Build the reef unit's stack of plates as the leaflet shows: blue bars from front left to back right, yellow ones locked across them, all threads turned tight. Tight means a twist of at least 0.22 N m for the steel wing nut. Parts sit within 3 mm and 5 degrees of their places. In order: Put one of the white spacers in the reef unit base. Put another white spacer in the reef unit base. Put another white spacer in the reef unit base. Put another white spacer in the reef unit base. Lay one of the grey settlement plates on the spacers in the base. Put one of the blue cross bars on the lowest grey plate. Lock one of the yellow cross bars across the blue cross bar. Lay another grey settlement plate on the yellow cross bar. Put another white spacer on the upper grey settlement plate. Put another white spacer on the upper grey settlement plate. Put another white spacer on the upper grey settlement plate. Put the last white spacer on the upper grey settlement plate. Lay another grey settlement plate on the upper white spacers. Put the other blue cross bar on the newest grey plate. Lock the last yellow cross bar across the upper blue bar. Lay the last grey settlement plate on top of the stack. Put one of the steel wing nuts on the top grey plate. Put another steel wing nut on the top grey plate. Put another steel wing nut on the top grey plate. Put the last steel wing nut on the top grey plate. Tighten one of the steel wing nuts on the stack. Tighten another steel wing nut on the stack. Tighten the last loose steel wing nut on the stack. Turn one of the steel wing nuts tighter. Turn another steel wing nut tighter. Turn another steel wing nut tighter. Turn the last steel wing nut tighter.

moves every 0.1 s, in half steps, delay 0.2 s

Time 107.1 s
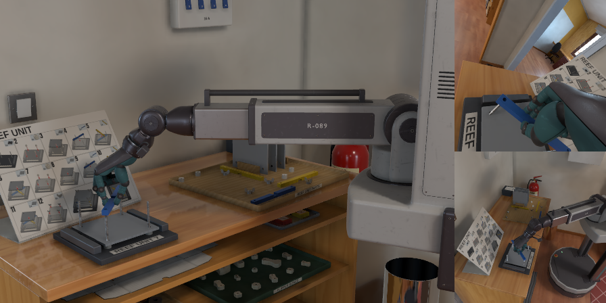C515 R428631618499600503400498504011t515534622i524560622m507560623r492528569l484529562e482581616

R500548502
R500556502
R500548502
R500534502
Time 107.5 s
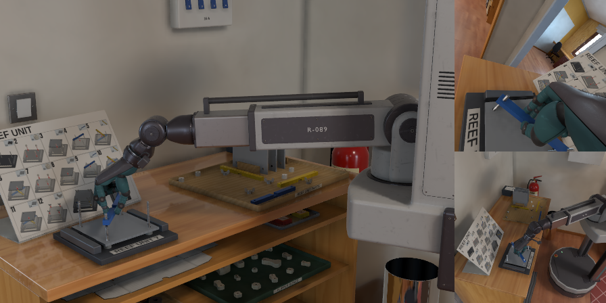C515 R429639618499600503400499504011t515534622i524560622m507560623r492528569l484529562e482587616

R502520502
R500508504
hold
hold
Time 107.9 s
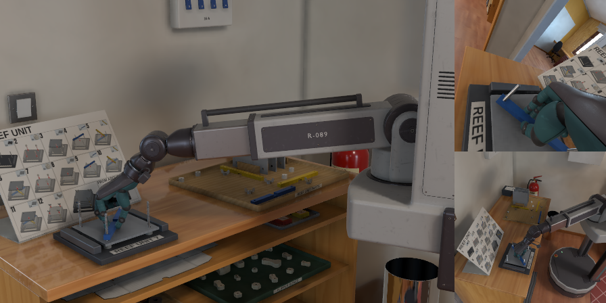C515 R429647618499600503400499504011t515534622i524560622m507560623r492528569l484529562e482594616

hold
R500500502t501511496i499495499m499494498r500500499l500500501
Rt501500500i500501500m500499500r500500501l500500501
Rt500499500m500501500r500500499l501500500
R500500502i500501500r500500499l501500500
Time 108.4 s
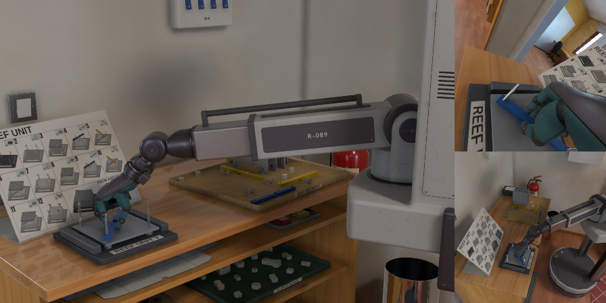C515 R429648618499600503400498504011t515534622i524560622m507560623r492528569l483529562e482594616

Rt500500499i500501500m500501499r500500499
Ri500501500m500501499
Rt500496500i500505501m500505500r499500500l500500501
Rt500493500i500507500m500507500r499501503l500500503
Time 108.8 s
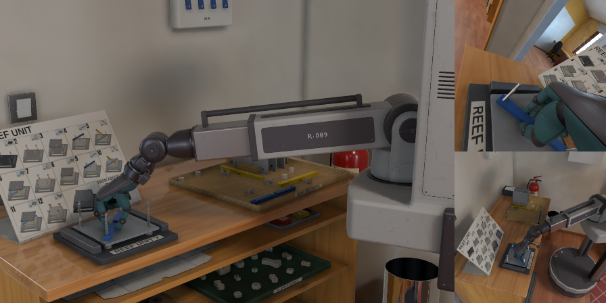C515 R428648618499600503400498504015t515532622i524562623m507562623r492528570l483529561e482594616

Rt500494500i500506500l499502506
Rt500497500i500503500r500501503
R500496502r500501503
R502478502r500501503l500501502
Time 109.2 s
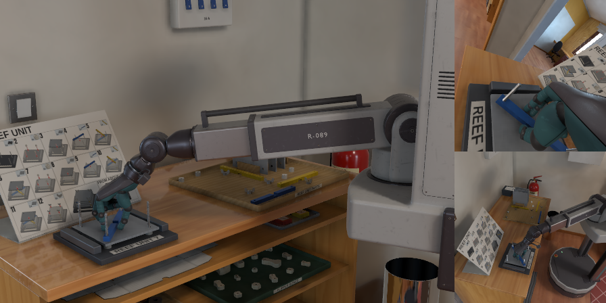C515 R428648618499600503400498504027t515527622i524568624m507568623r492529573l483529564e482594616

R502454504l500501502
R504428506498502500500r500501502l500501502
R509416513498506500500l500501502
R527432542500520500500l500501502
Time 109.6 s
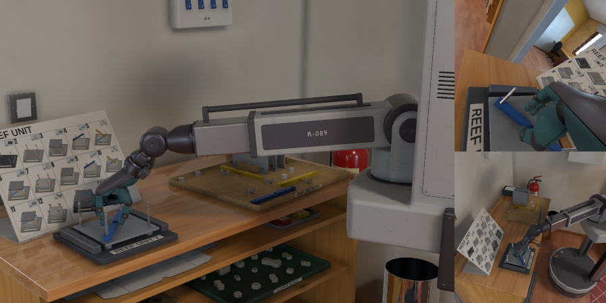C515 R429645618499600503400498504028t515526622i524569623m507569623r492530576l482531567e482590616

R545460572500532500500l500501502
R554484586498540500500
R555496590498544500500
R557500591500544498500
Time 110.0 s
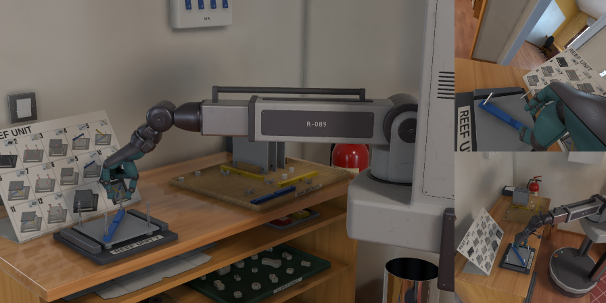C515 R434629626499600503402498517028t515526622i524569623m507569623r492531578l482532570e488578620

R557502593500544498500
R557502595500544500500
R559504593502544498500
R559506593502544498500
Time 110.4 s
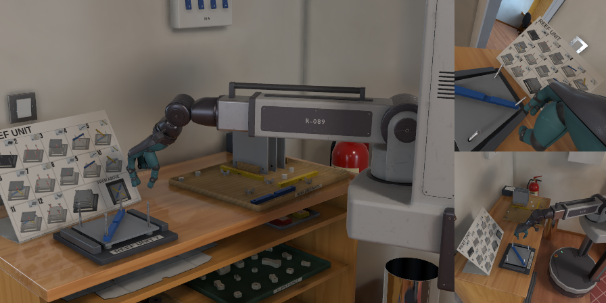C515 R447628646499600502413499548028t515526622i524569623m507569623r492531578l482533570e498578629

R557506593500546500500
R557506593500544498500
R557508593500544498500
R555510590500544498500
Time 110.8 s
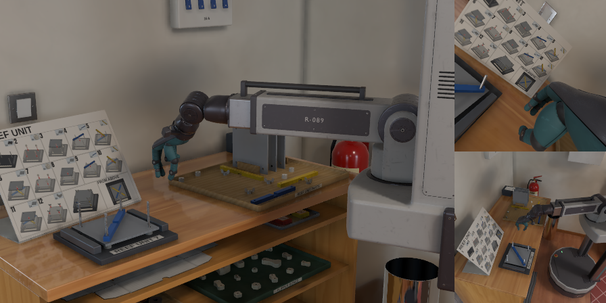C515 R458628663500600502430499571028t515526622i524569623m507569623r492531578l482533570e505578638

R557512593500544498500
R559512595500546500500
R557514593502544500500
R557516591502544498500
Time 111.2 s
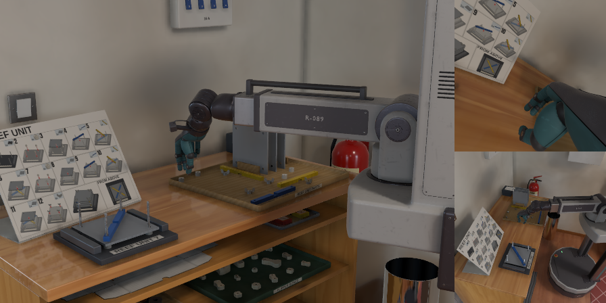C515 R473630685501600500461500592028t515526622i524569623m507569623r492531578l482533570e509579650

R557516591500544498500
R555518590500544498500
R555520592500544498500
R557520593500544498500
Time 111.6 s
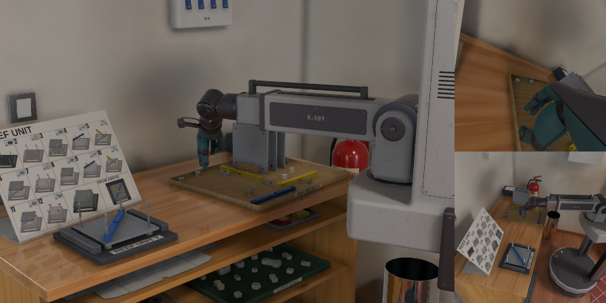C515 R486633704500600500493500600028t515526622i524569623m507569623r492531578l481533570e512581663

R557522591500544498500
R557522591500544500500
R555522590500542500500
R555522590502544498500
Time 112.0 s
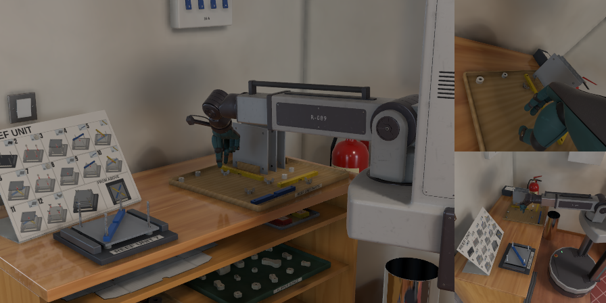C515 R498637724501600499527501596028t515526622i524569623m507569623r492531578l481533570e513585680

R556522588502544498500
R554524586500542498500
R548524578500536498500
R532528553500524500500
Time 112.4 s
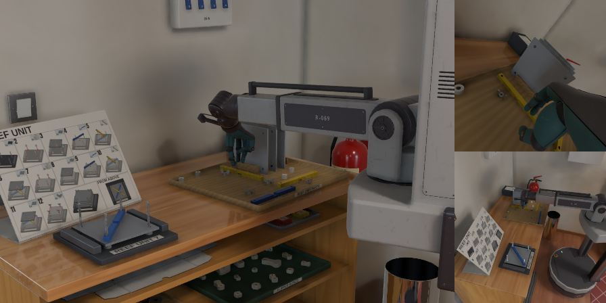C515 R509641741500600499553501585028t515526622i524569623m507569623r492531578l481533570e515588700

R516530525500512500500
R505520510
R500508502
hold
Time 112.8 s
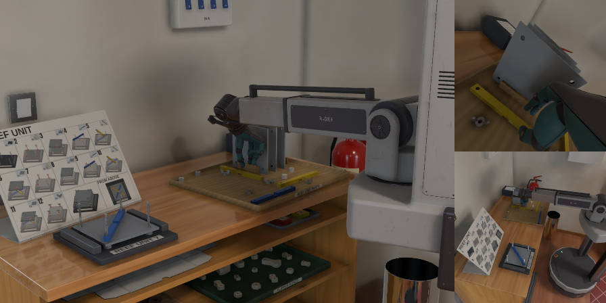C515 R518647755500600499571501571028t515526622i524569623m507569623r492531578l481533570e517593714

hold
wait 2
R498500500
R498500498
R498500498500502500500
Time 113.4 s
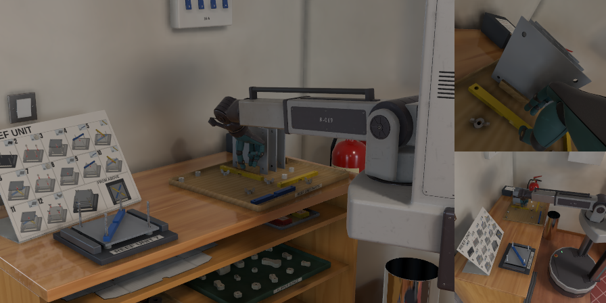C515 R519648756500600499572501570028t515526622i524569623m507569623r492531578l481533570e516594714

hold
hold
R498514502
R498528504502500498500
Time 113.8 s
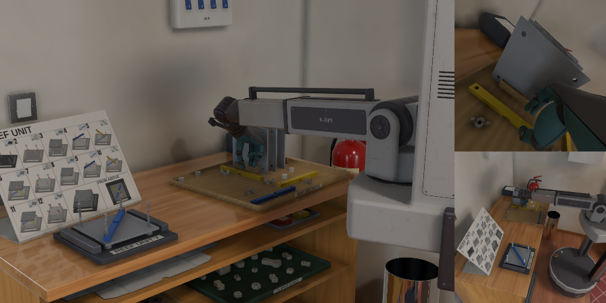C515 R519648755500600499572501569028t515526622i524569623m507569623r492531578l481533570e516594714

R498532504
R498528502
R500516500
hold
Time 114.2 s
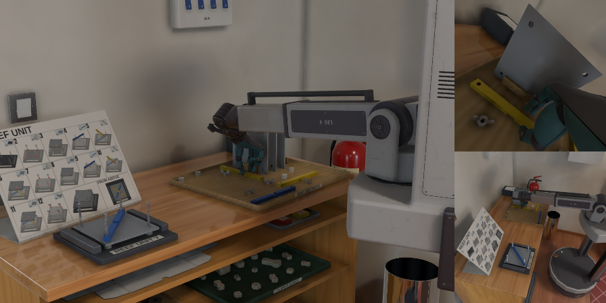C515 R519654756501600500572499569028t515526622i524569623m507569623r492531578l481533570e516599714

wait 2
Rt500503500i500494499m499496500
R498502502t500505500i500492499m499495500
Rm500495500
Rt500504500m500495500
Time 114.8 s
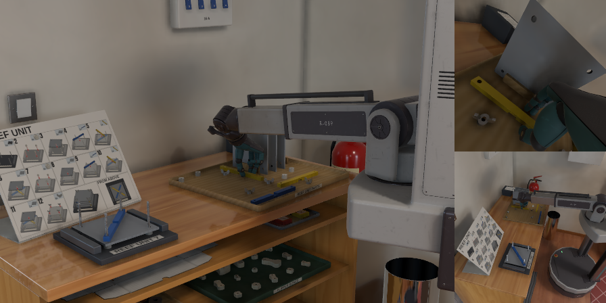C515 R519655756501600500572499569027t515526622i524568623m507569623r492531578l481533570e516600714

Rt500504500i500498500m500495500
Rt500504500m500495500
Rt500499500i500498500m500495500
Rt500503499i499500500m500498499
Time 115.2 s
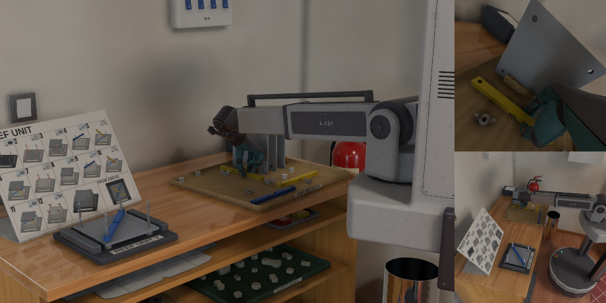C515 R519655756501600500572500569015t515532622i524561623m506562623r492531578l481533570e516601714

Rt501513495i499496499m500495497r500499497l501499498
Rt502522492i499492498m499492496r500499496l502499496
Rt502522491i499490497m499489495r500499496
Ri498489497m499488495r500499496l502500496
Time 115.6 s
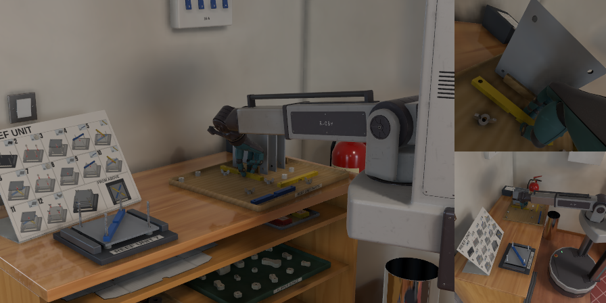C515 R519655756501600500572500569014t515531622i523561622m506560623r492531578l482533570e516601714

R500502500r500499496l501499496
Rr500499496l501499496
Rt502521491r500499496l501499496
Rr500499496l501500496
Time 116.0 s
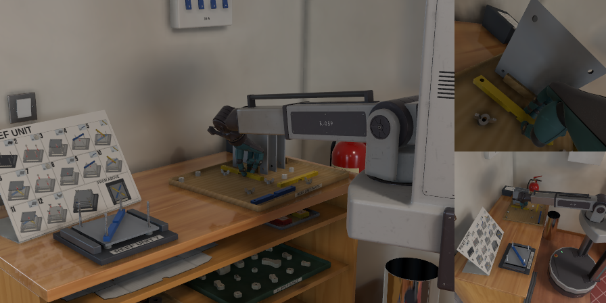C515 R519655756501600500572499569011t515534621i523560622m506560623r492530573l483531564e516601714

Rr500499496
Rl501499502
hold
hold
Rl501500503
Rl501500503
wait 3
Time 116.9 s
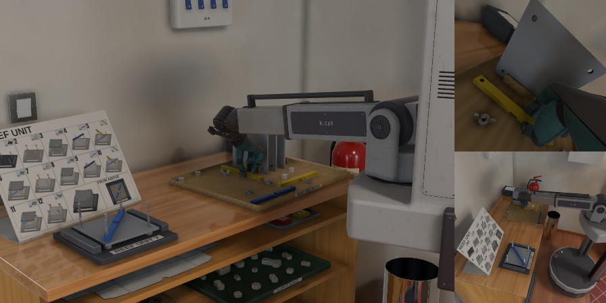C515 R519655756501600500572499569011t515534621i523560622m506559623r492528569l484529561e516601714

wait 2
R498480500
R494456496500498500500
R486438479500496500500
R475430460500492500500
R460442439500490500500
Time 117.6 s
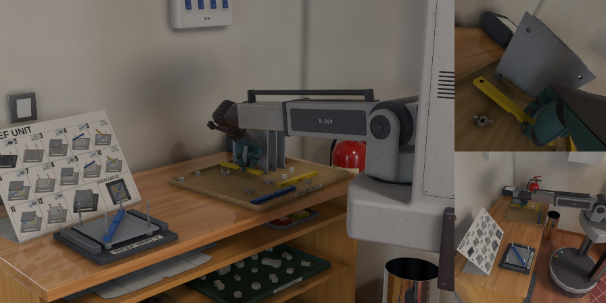C515 R518649755501600500571500570011t515534621i523560622m506559623r492528569l484529561e515597714

R450462422500486500500
R446474416500484502500
R446478416500486502500
R444478414500486500500
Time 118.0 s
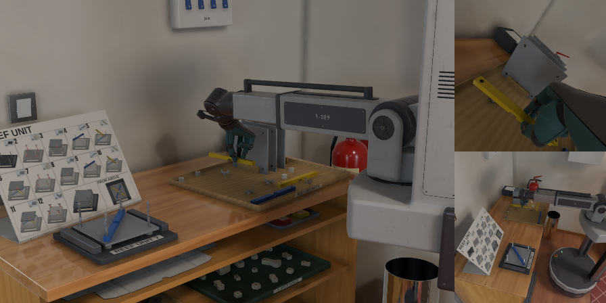C515 R509638740501600500565499576011t515534621i523560622m506559623r492528569l484529561e511586701

R444480414500484500500
R444482414500484502500
R444482416500484502500
R444482416500484502500
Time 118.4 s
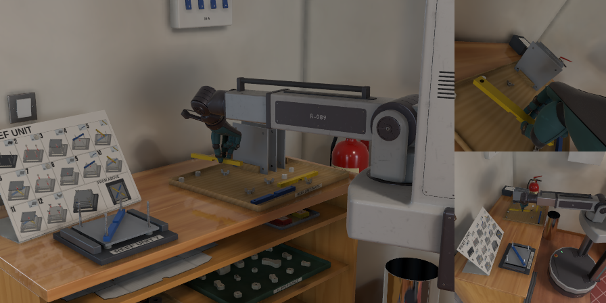C515 R498634724500600501557499582011t515534621i523560622m506559623r492528569l484529561e505582682

R444482416498486502500
R444484414498486502500
R446488416500484502500
R444488414500484502500
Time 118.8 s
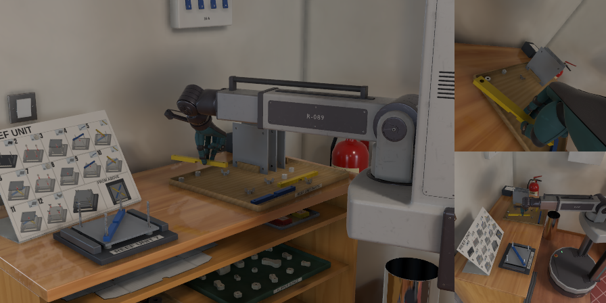C515 R484629702499600501546499589011t515534621i523560622m506559623r492528569l484529561e498579665

R444488414498484500500
R444490414498484500500
R444490414500484502500
R444492416500484502500
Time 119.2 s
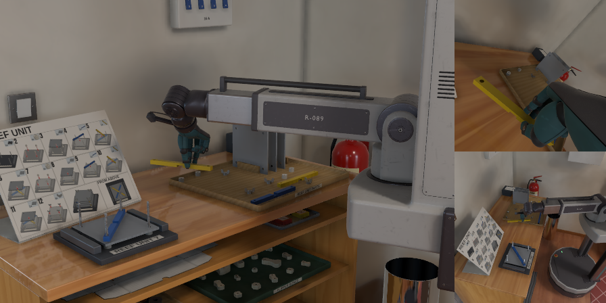C515 R472626683498600502535499594011t515534621i523560622m506559623r492528569l484529561e491577648

R444494416498484502500
R444496416498484502500
R444496416498484502500
R444496416500486502500
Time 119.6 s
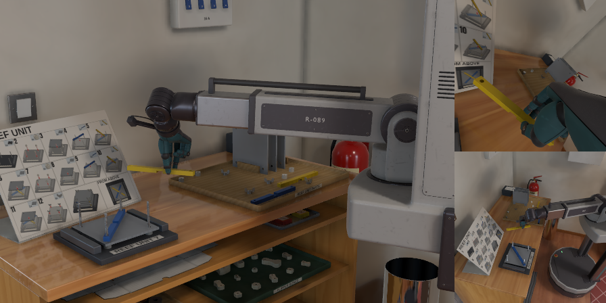C515 R460625663497600502523499597011t515534621i523560622m506559623r492528569l484529561e484575631

R446498416500486502500
R446498416498484502500
R446498416498484502500
R446500420500484502500
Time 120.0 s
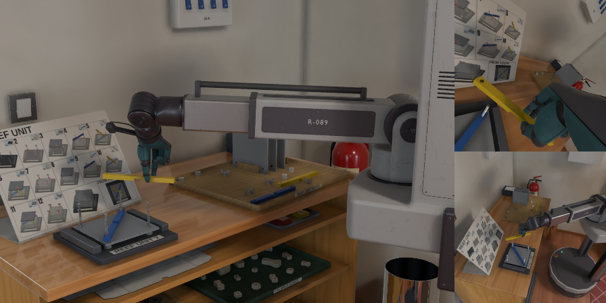C515 R447624644496600502512499599011t515534621i523560622m506559623r492528569l484529561e476575615

R451504428500486502500
R468516451498492500500
R486526479498496500500
R494520496
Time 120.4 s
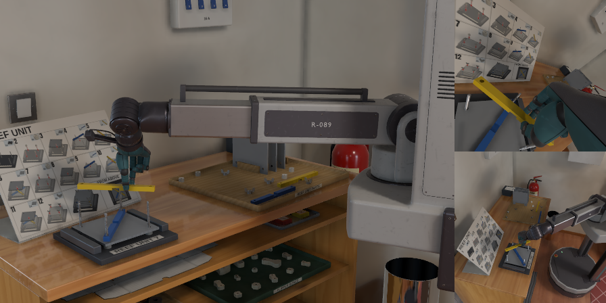C515 R436625626495600502501498600011t515534621i523560622m506559623r492528569l484529561e468575600

hold
hold
hold
hold
hold
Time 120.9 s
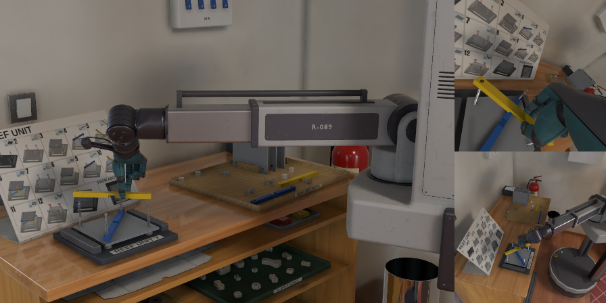C515 R435628625495600501500499600011t515534621i523560622m506559623r492528569l484529561e466578597

hold
R502500504
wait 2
R500498502
R500500502
R500504500504500498500
R498510500508498495500
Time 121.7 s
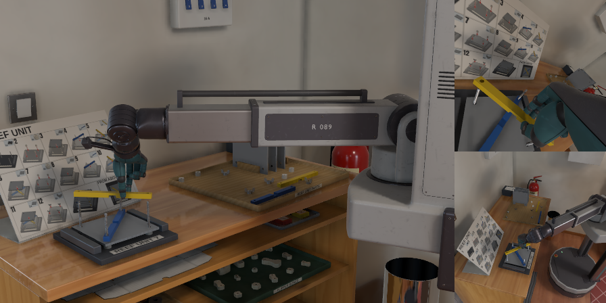C515 R436628625495600501500499600011t515534621i523560622m506559623r492528569l484529561e467578598

R498510500
R500510502502500498500
R500508502
R500508502
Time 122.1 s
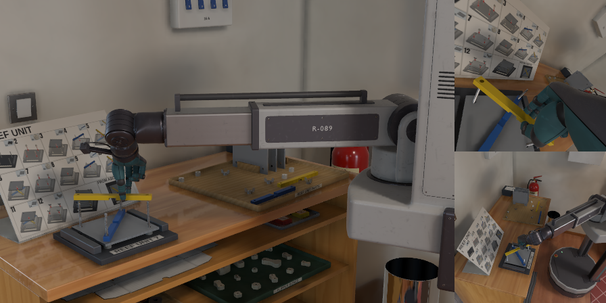C515 R435630625498600505499495600011t515534621i523560622m506559623r492528569l484529561e466580596

R500510502
R500514502
R500528502
R500542502
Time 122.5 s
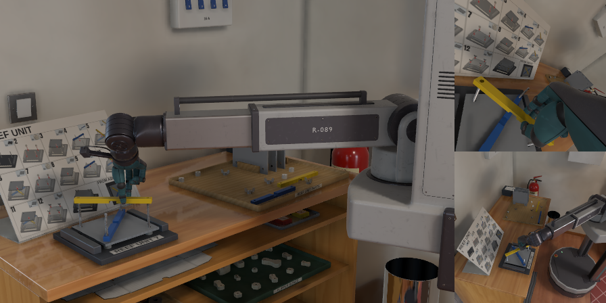C515 R435632625498600505499495600011t515534621i523560622m506559623r492528569l484529561e465582596

R500552502
R500554502
R500544502
R500528502
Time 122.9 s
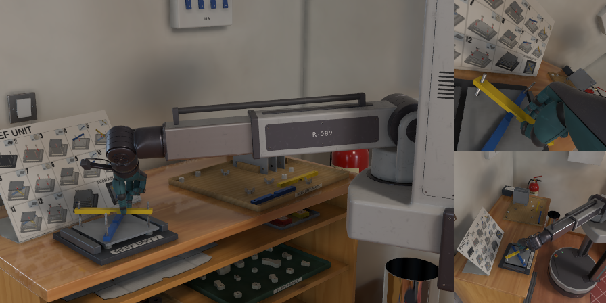C515 R435641625498600505499495600011t515534621i523560622m506559623r492528569l484529561e465589596

hold
R500502502
hold
hold
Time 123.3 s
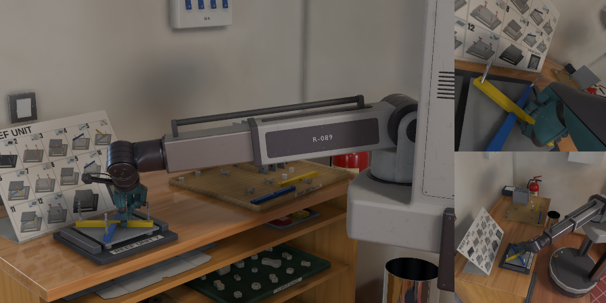C515 R436648625498600505499495600011t515534621i523560622m506559623r492528569l484529561e465595596

R500500502t501511496i499495499m500494498r500500499l500500501
R500502502t499500500i500499500m500501500r500500499l500500499
Rt500499500i500501500r500500499l501500500
Rr499500500l501500500
Rt500500499i500501500m500501499r499500500l500500501
Rt500499500i500501500m500501500r499500500
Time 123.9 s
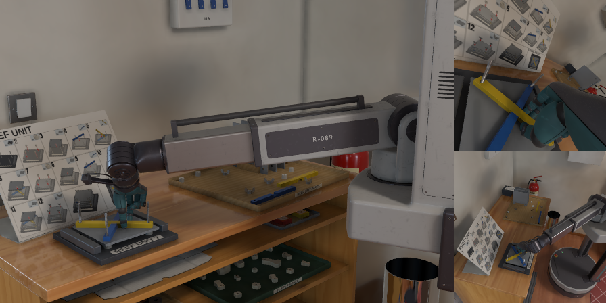C515 R435648625498600505499495600014t515532622i523561623m506561623r493528569l484529561e465595596

Rt500496500i500505500m500505500r501500500
Rt500494500i500507500m500507500r500501503l500501503
Rt500495500r500502505l500502506
Rt500498500i501503500r499502505
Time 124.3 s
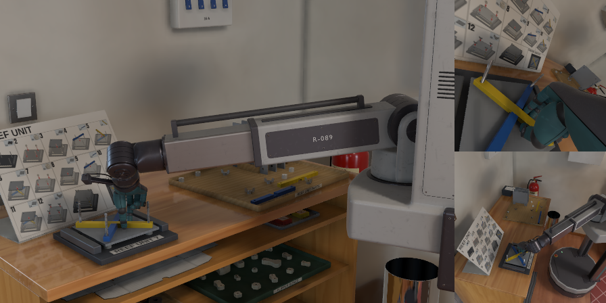C515 R435648625498600505499495600020t515530622i523564623m506564623r492528570l483529561e465595596

R500496502t500502500i501499500m500499500r499502505l499503507
R502476502t500506499i500499500
R502450504t501517496i499493499m500493498r500500499l500501501
R503424508500502500500t500501500i500499500m500499500r500501501l500501501
